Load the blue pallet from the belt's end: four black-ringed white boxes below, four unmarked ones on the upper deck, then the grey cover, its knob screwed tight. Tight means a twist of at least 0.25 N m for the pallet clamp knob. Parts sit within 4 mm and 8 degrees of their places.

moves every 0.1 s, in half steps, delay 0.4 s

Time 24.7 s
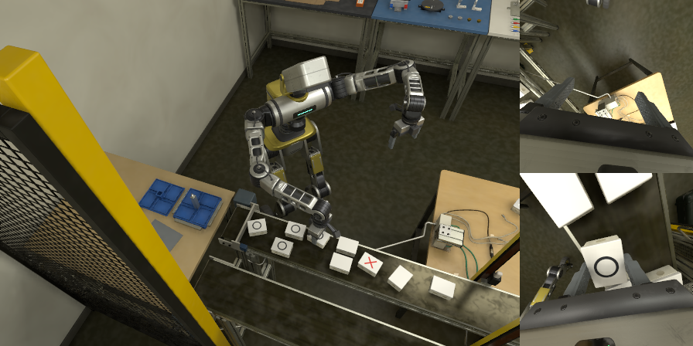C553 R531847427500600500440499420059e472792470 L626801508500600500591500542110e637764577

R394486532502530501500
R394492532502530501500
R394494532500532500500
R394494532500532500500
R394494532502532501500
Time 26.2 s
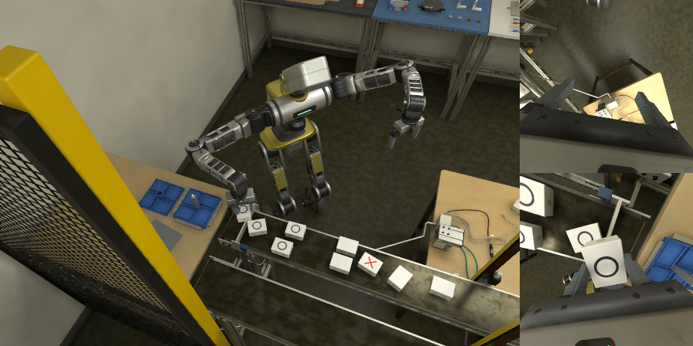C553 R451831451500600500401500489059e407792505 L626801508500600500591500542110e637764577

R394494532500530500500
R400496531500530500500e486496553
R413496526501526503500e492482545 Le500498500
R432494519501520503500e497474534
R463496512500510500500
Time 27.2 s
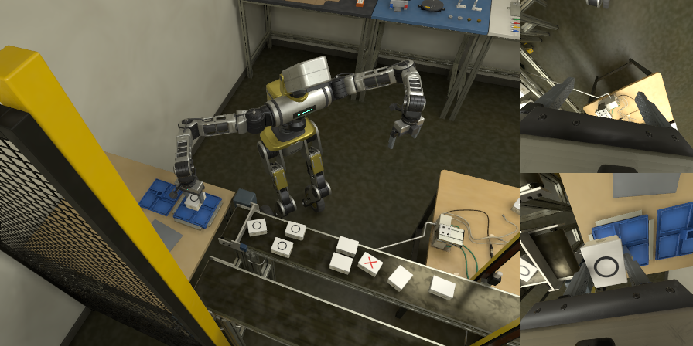C553 R402829466500600500408500539059e396791535 L626801508500600500591500542110e637764577

R503538499
R500560500
R500574500
R500580500e498506506
R500580500e499510502
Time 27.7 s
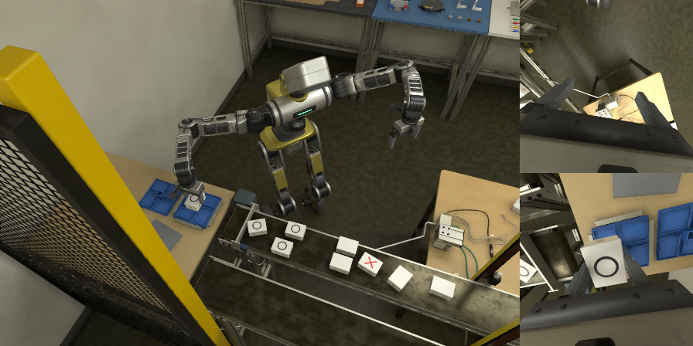C553 R402832466500600500408500539059e396791536 L626801508500600500591500542110e637764577

R500566500
R500550500
R500534500
R500524500
R500518500
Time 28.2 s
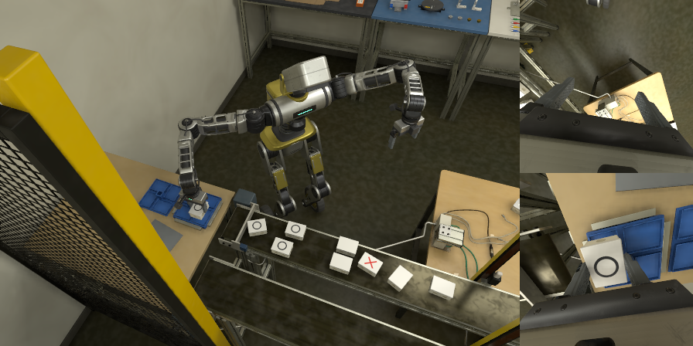C553 R402850465500600500408500539059e396792537 L626801508500600500591500542110e637764577

R500512500
R500506500
hold
hold
R500504500500500500510
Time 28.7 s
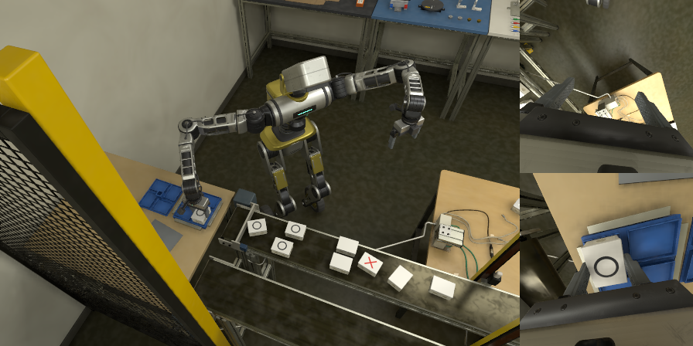C553 R402860466500600500408500539059e396792536 L626801508500600500591500542110e637764577

R500504500500500500508
hold
R500498500
hold
hold
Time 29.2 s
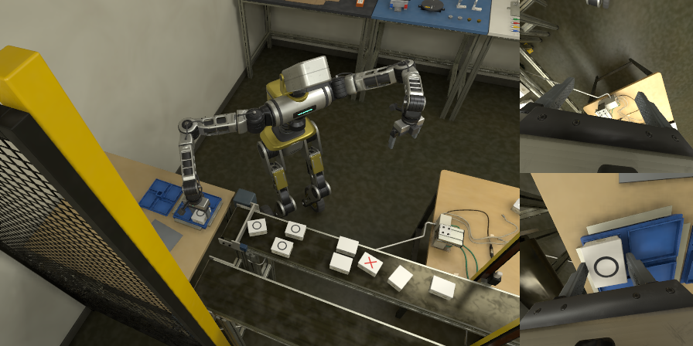C553 R402861466500600501408500539067e396792536 L626801508500600500591500542110e637764577

hold
R503470499499498502500
R514442497500494500500
R541442489500484500500
R568456481500470500509
R580470477500464500500
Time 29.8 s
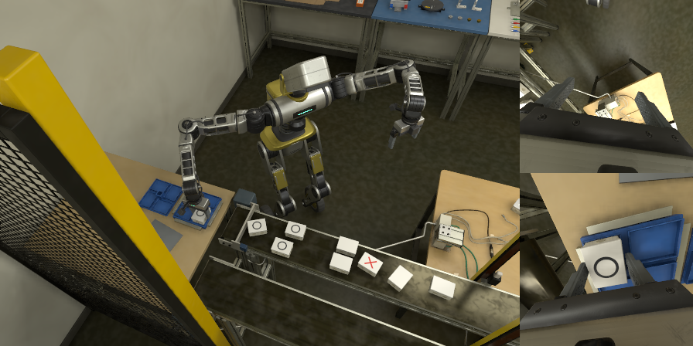C553 R402861465500600500408500539067e396792536 L626801508500600500591500542110e637764577

R582480478500464500500
R582488478500464500500
R583492476501464498500
R582494478501464498500
R584496479500464500500
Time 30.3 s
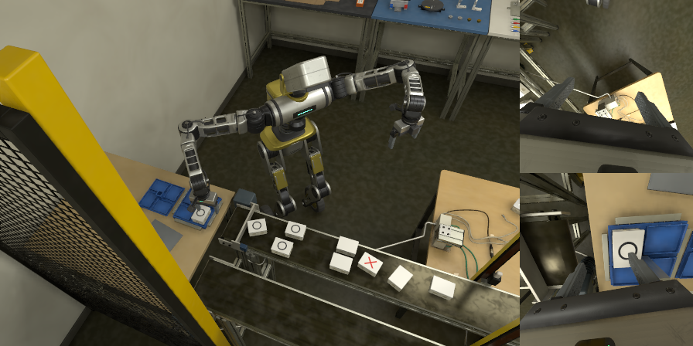C553 R415848462499600500402500520076e396791532 L626801508500600500591500542110e637764577

R582496478500464500500
R582494478500464500500
R582496478500466500500
R582496478500466500500
R582494478500464500500
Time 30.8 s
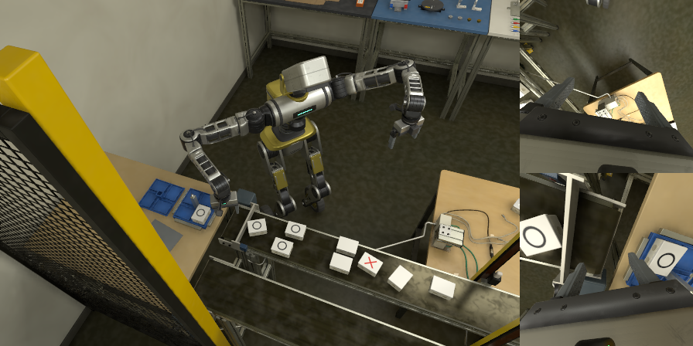C553 R440845455499600500402499481076e402793514 L626801508500600500591500542110e637764577

R582494478501464498500e544500438
R583496476501464498500e547496440
R583496476498464499500
R582496478498464499500
R582494478500464500500
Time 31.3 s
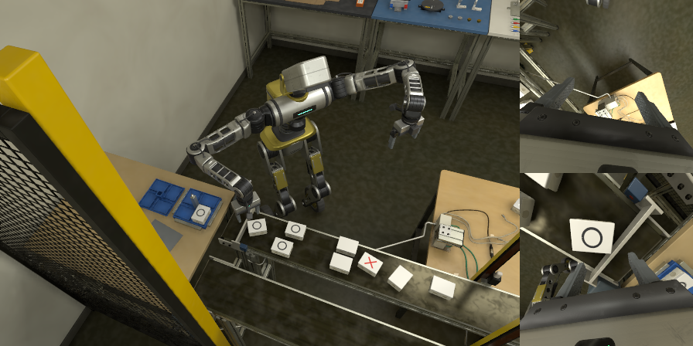C553 R461844450499600500412499452076e410794500 L626801508500600500591500542110e637764577

R582496478500464500500
R582498478500464500500
R582502478498466499500
R579508479498466499500
R565520481500470500500
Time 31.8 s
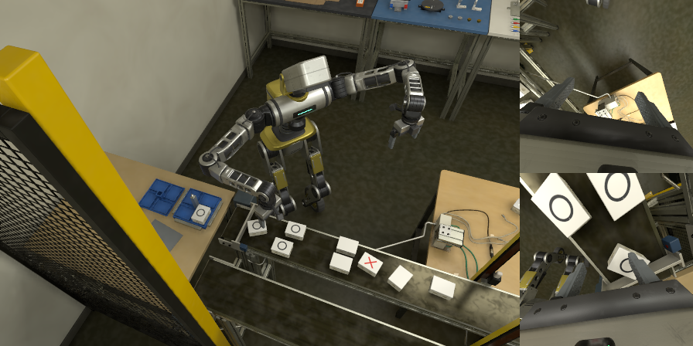C553 R486843443499600500436500423076e429794482 L626801508500600500591500542110e637764577

R551528486500478500500e546502482
R526520493
R507504497498496499500
hold
R500500500
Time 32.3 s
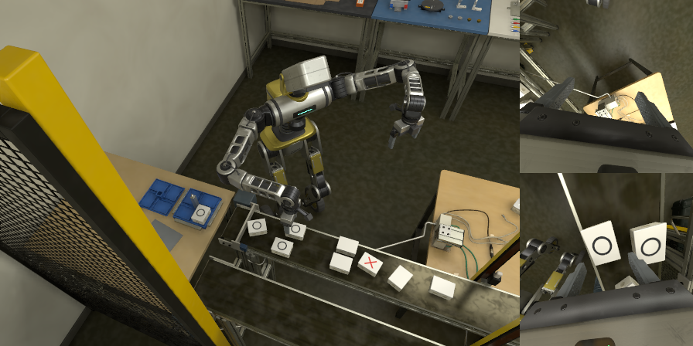C553 R507846438499600500463500407076e446795474 L626801508500600500591500542110e637764577

R502504501
R502516501
R499528502
R499532502
R500530500
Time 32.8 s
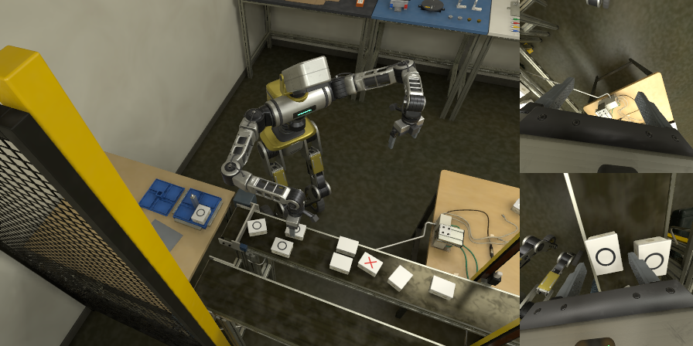C553 R509847437500600500466500406076e447795474 L626801508500600500591500542110e637764577

R500524500
R500518500
R500510500
hold
R500500500
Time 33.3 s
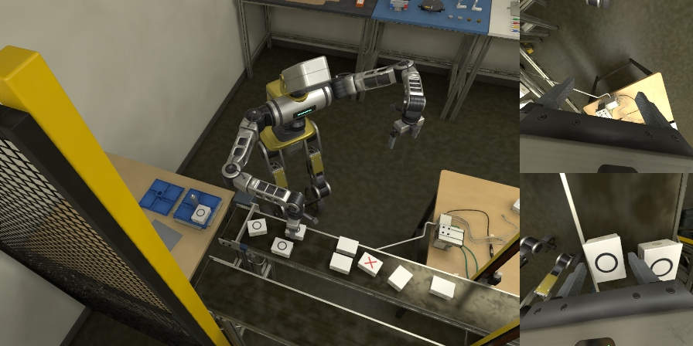C553 R509855437500600500466500406076e447798474 L626801508500600500591500542110e637764577

hold
R500500500500500500474
hold
hold
hold
hold
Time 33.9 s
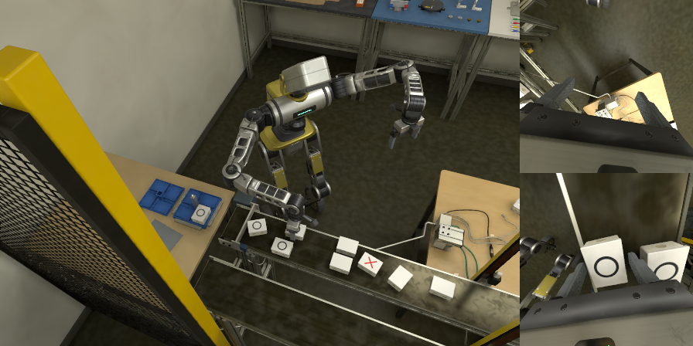C553 R509856437500600500466500406070e447799474 L626801508500600500591500542110e637764577

hold
R493470503
R483440508
R459434521
R433442535501502498500
R417456541
R411468544502502501500
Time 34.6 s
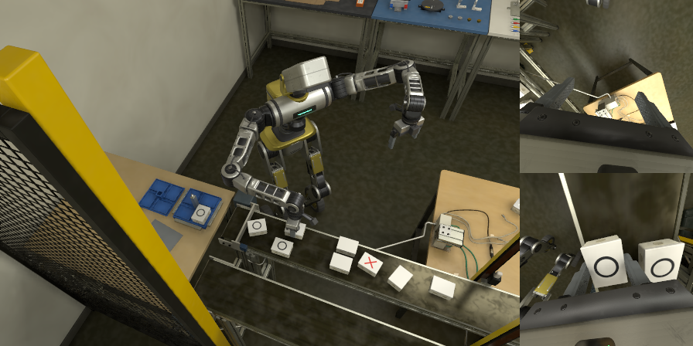C553 R507850438500600499466499406059e445796475 L626801508500600500591500542110e637764577

R408478547
R406482547
R404486546502502501500
R406486547
R406488547
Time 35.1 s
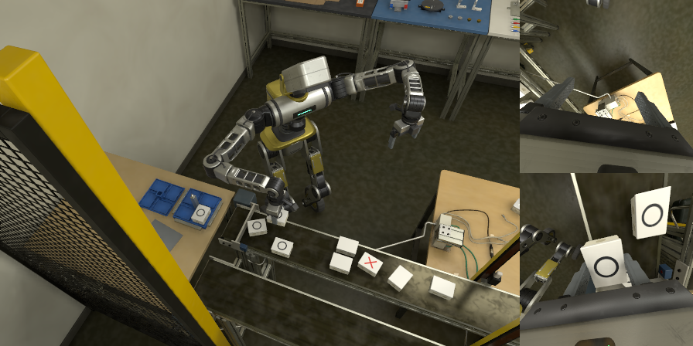C553 R488839448500600499465500406059e428793483 L626801508500600500591500542110e637764577

R407486546500502500500
R407486546
R408486547502502501500
R408488547502502501500
R407488546e474510593 Le500498500
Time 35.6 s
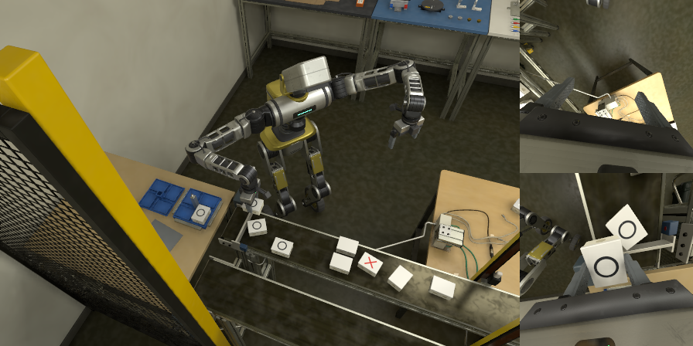C553 R462835461500600500464500407059e408793503 L626801508500600500591500542110e637764577

R406488547500502500500
R406492547e488494593 Le500500500
R407498546502502501500e495474593
R409508545e502466590
R418530539500502500500e507470579
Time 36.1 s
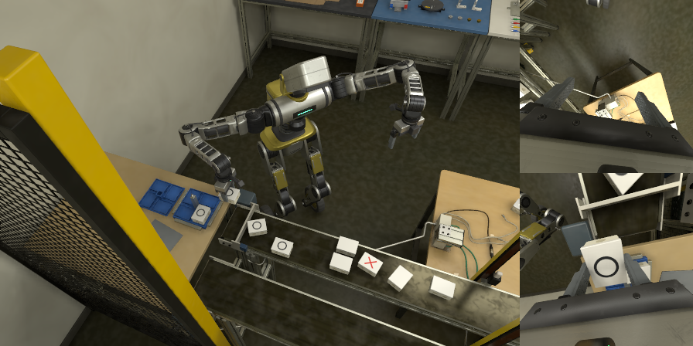C553 R433831475500600500462500407059e396794534 L626801508500600500591500542110e637764577

R433550532
R461562519
R488560507
R499536502
hold
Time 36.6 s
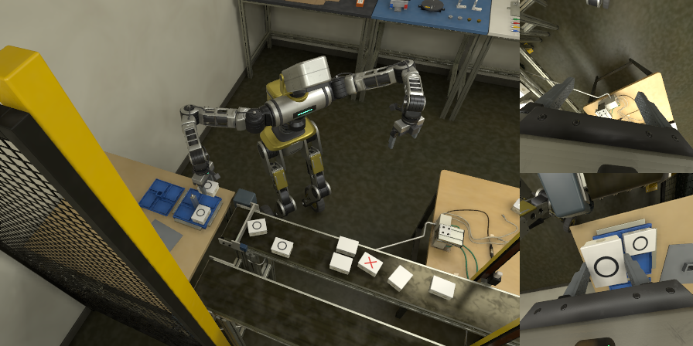C553 R411836485500600500461500408059e396788554 L626801508500600500591500542110e637764577

hold
hold
R502520497
R501540496
R499548497
R500546500e499508494
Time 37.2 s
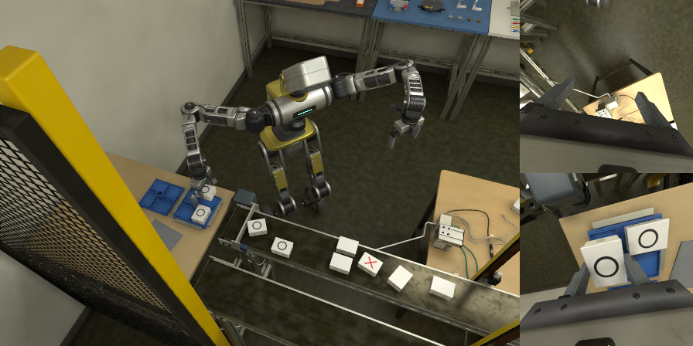C553 R408846487500600500461500408059e397788558 L626801508500600500591500542110e637764577

R500538500e498510499
R500528500
R500520500
R500514500
hold
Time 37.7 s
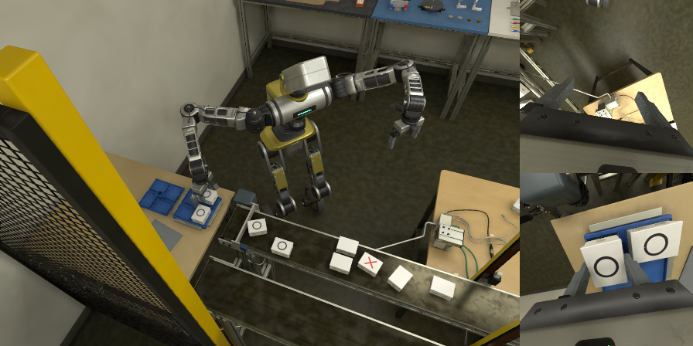C553 R408857487500600500461500408059e396789556 L626801508500600500591500542110e637764577

hold
R500502500500500500510
R500502500500500500508
hold
hold
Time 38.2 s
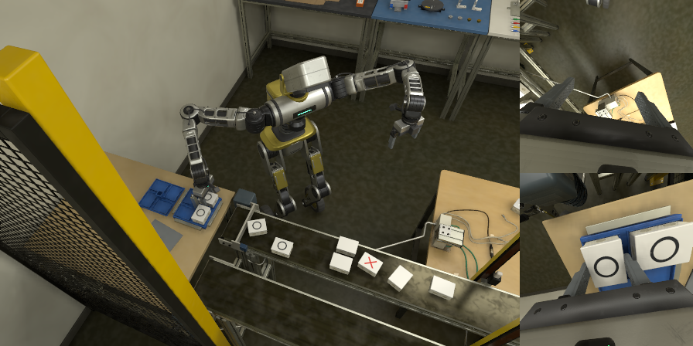C553 R408861487500600500461500408059e396789556 L626801508500600500591500542110e637764577

hold
hold
R503468499
R510438492
R532434473e497500476
R557442454500500500509e493508445
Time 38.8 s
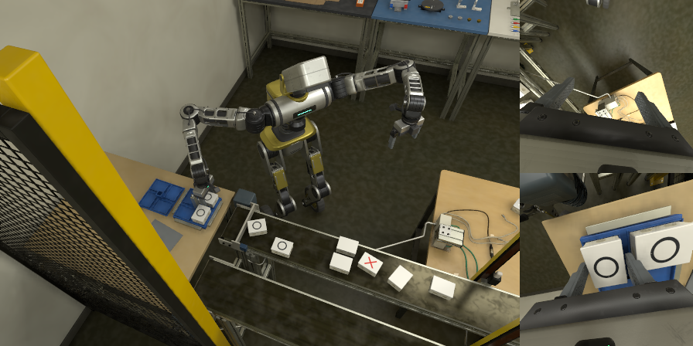C553 R408861487500600500461500408067e396789556 L626801508500600500591500542110e637764577

R571458441e495510422
R577474436
R581486434
R583492433
R583496433
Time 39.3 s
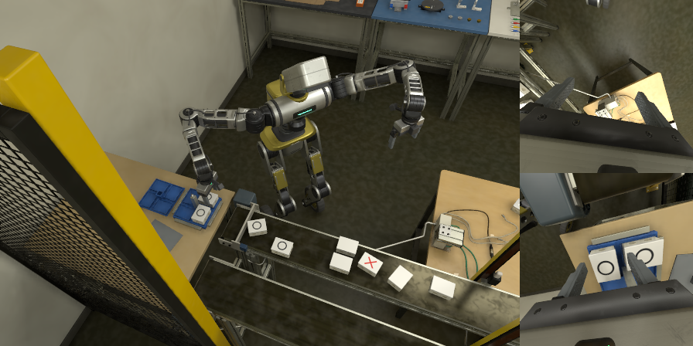C553 R419846478500600500461500408076e395789546 L626801508500600500591500542110e637764577

R582498435500498500500
R581496434
R582496432
R583498433
R583496433
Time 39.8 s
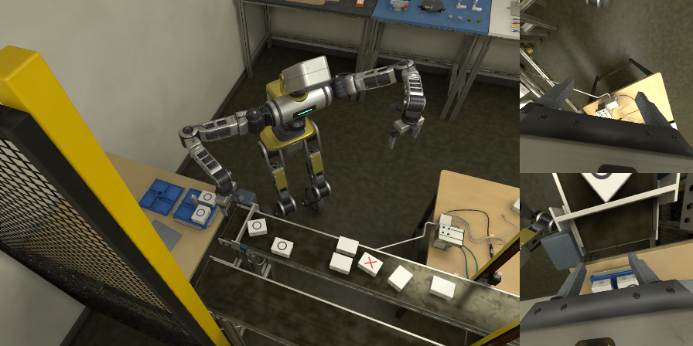C553 R442843460500600500461500408076e400792518 L626801508500600500591500542110e637764577

R581496434
R581496434e571502427
R582498432e576498433
R582500432498498499500e583498438
R581504434
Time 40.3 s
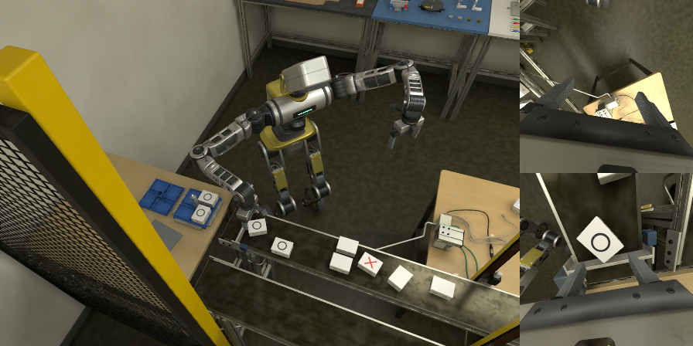C553 R463842443500600501461500408076e412795497 L626801508500600500591500542110e637764577

R578508437
R563522449
R543528464
R519520482
R504508493
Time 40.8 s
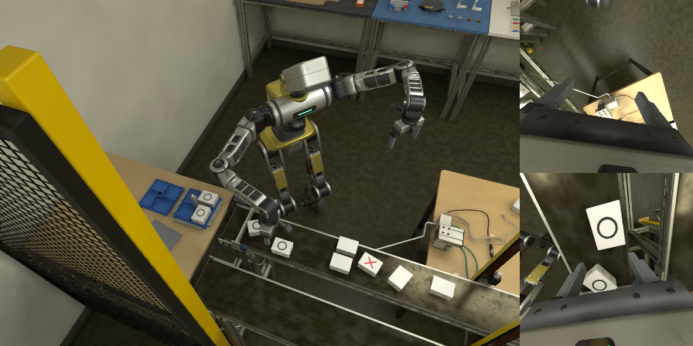C553 R488843423500600501462501407076e440796476 L626801508500600500591500542110e637764577

hold
hold
R497514501
R498530503
R499536502
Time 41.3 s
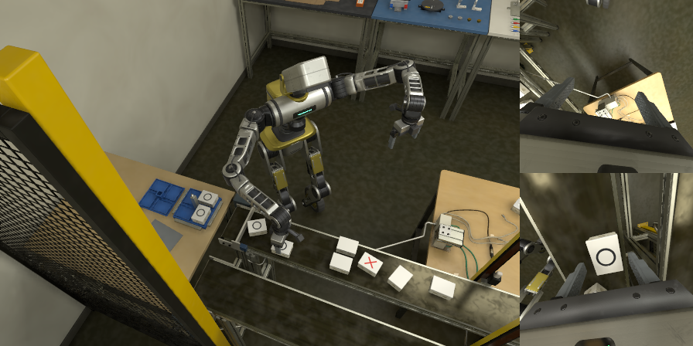C553 R494847418500600500462500407076e448797474 L626801508500600500591500542110e637764577

R499532502
R500526500
R500520500
R500510500
hold
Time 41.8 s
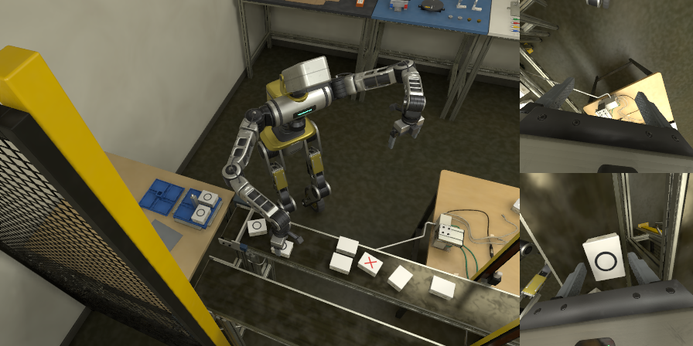C553 R493854418500600500462500407076e447800474 L626801508500600500591500542110e637764577

hold
R500500500500500500474
hold
hold
hold
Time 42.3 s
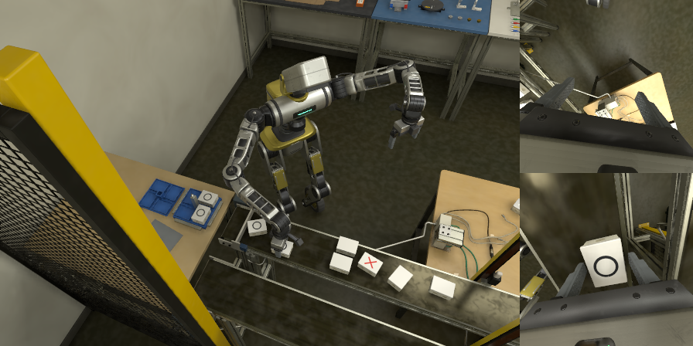C553 R493856418500600500462500407076e447801474 L626801508500600500591500542110e637764577

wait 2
R493470503
R482440509
R457430522
R432440534
R414454541
R408468544
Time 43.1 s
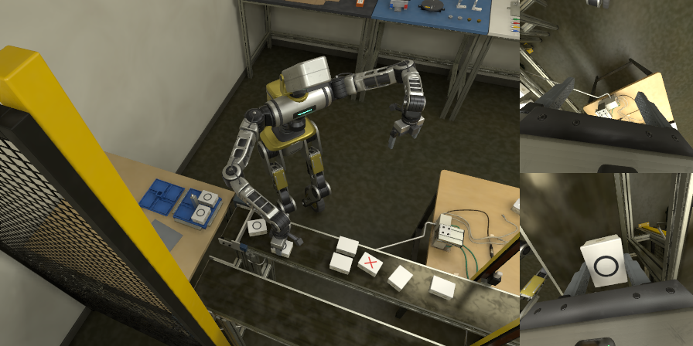C553 R493854419500600500462500407059e447800474 L626801508500600500591500542110e637764577

R404478546
R404482546
R403484548
R404484546500502500500
R404484546
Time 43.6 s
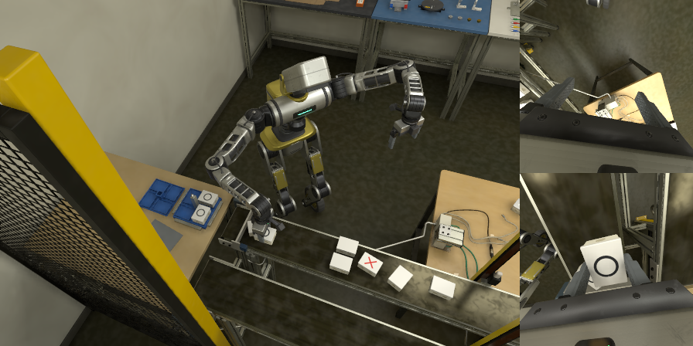C553 R471839429500600499462500407059e424795486 L626801508500600500591500542110e637764577

R404486546
R404486546
R404484546
R404484546
R404486546
